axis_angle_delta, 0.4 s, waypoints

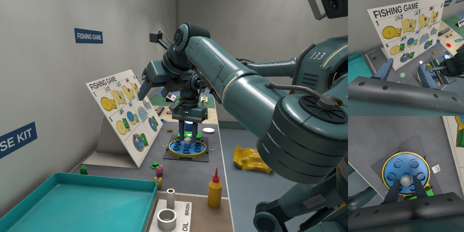R 480 52 49, 0 0 -100, 100 -7 0, 35. L 532 225 243, 63 -38 -67, -52 -85 -1, 66. Base. Camera 253 786 374, 34 -89 -30, -93 -36 1

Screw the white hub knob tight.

right position: 0.0 0.0 0.0; rotation: 0.00 0.00 1.00 50.3
left position: 0.0 0.0 0.0
base: 0.0 0.0 0.0
